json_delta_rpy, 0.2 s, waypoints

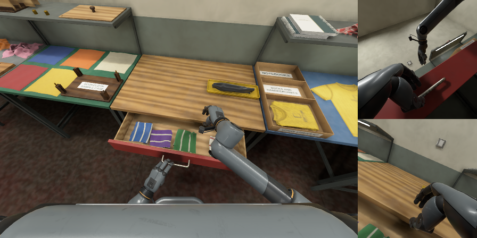R 510 -131 861, 34 22 -91, 94 -16 31, 34, tips 16 21 123, 26 72 124, 6 72 124, -13 40 66. L 318 49 713, 74 -46 -50, -42 26 -87, 26, tips 17 -25 124, 25 -68 125, 6 -68 125, -13 -41 67. Base. Head 0 55. Camera 122 0 1406, 57 0 -82, 0 -100 0

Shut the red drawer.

{"right": {"position": {"x": 0.2, "y": 0.0, "z": -0.1}, "thumb": {"thumb_x": 0.1, "thumb_y": 0.2, "thumb_z": 0.0}, "index": {"index_x": -0.3, "index_y": -0.4, "index_z": 0.0}, "middle": {"middle_x": 0.0, "middle_y": -0.3, "middle_z": -0.1}, "ring": {"ring_x": -0.4, "ring_y": 0.5, "ring_z": -0.4}}, "left": {"position": {"x": 6.2, "y": -4.0, "z": -4.5}, "thumb": {"thumb_x": -0.2, "thumb_y": 0.6, "thumb_z": 0.0}, "index": {"index_x": 0.1, "index_y": 0.1, "index_z": 0.0}, "middle": {"middle_x": 0.0, "middle_y": 0.1, "middle_z": 0.0}, "ring": {"ring_x": -0.1, "ring_y": -0.2, "ring_z": 0.6}}, "base": {"forward": -0.2, "left": 0.0, "turn_left": 0.0}}
